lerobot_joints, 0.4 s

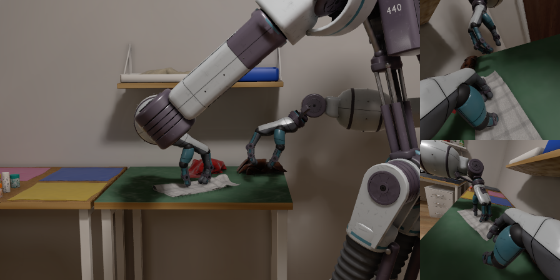R joints 7 46 -22 124 44 -45 19, 489 -149 843, 2 37 -93, 91 37 17, 37, tips 21 30 153, 30 86 154, 6 87 155. L joints 55 29 -58 83 82 -69 -63, 634 21 788, 1 -1 -100, 16 99 0, 43, tips 21 -27 153, 30 -90 155, 6 -90 155. Torso joints 541. Base. Camera -784 1398 1202, 69 -71 -14, -72 -70 -1
{"right_j1.pos": 7.3, "right_j2.pos": 46.0, "right_j3.pos": -21.6, "right_j4.pos": 124.1, "right_j5.pos": 43.9, "right_j6.pos": -45.4, "right_j7.pos": 19.4, "right_grip.pos": 31, "right_thumb_x.pos": 21.3, "right_thumb_y.pos": 29.6, "right_thumb_z.pos": 153.4, "right_index_x.pos": 29.8, "right_index_y.pos": 86.5, "right_index_z.pos": 154.1, "right_middle_x.pos": 5.6, "right_middle_y.pos": 86.7, "right_middle_z.pos": 154.6, "left_j1.pos": 55.0, "left_j2.pos": 28.7, "left_j3.pos": -58.0, "left_j4.pos": 83.4, "left_j5.pos": 81.5, "left_j6.pos": -68.8, "left_j7.pos": -63.1, "left_grip.pos": 36, "left_thumb_x.pos": 21.4, "left_thumb_y.pos": -26.6, "left_thumb_z.pos": 153.3, "left_index_x.pos": 30.0, "left_index_y.pos": -89.5, "left_index_z.pos": 154.8, "left_middle_x.pos": 5.7, "left_middle_y.pos": -89.5, "left_middle_z.pos": 154.8, "t1.pos": 541.1, "forward.pos": 0.0, "left.pos": 0.0, "turn_left.pos": 0.0}

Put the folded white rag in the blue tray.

{"right_j1.pos": 7.3, "right_j2.pos": 46.0, "right_j3.pos": -21.6, "right_j4.pos": 124.1, "right_j5.pos": 43.9, "right_j6.pos": -45.4, "right_j7.pos": 19.4, "right_grip.pos": 30, "right_thumb_x.pos": 21.4, "right_thumb_y.pos": 29.5, "right_thumb_z.pos": 153.4, "right_index_x.pos": 29.8, "right_index_y.pos": 86.6, "right_index_z.pos": 154.1, "right_middle_x.pos": 5.7, "right_middle_y.pos": 86.7, "right_middle_z.pos": 154.6, "left_j1.pos": 54.7, "left_j2.pos": 28.5, "left_j3.pos": -58.0, "left_j4.pos": 82.8, "left_j5.pos": 81.4, "left_j6.pos": -68.5, "left_j7.pos": -63.6, "left_grip.pos": 36, "left_thumb_x.pos": 21.5, "left_thumb_y.pos": -26.5, "left_thumb_z.pos": 153.3, "left_index_x.pos": 29.9, "left_index_y.pos": -89.6, "left_index_z.pos": 155.0, "left_middle_x.pos": 6.3, "left_middle_y.pos": -89.5, "left_middle_z.pos": 154.8, "t1.pos": 541.1, "forward.pos": 0.0, "left.pos": 0.1, "turn_left.pos": 0.0}
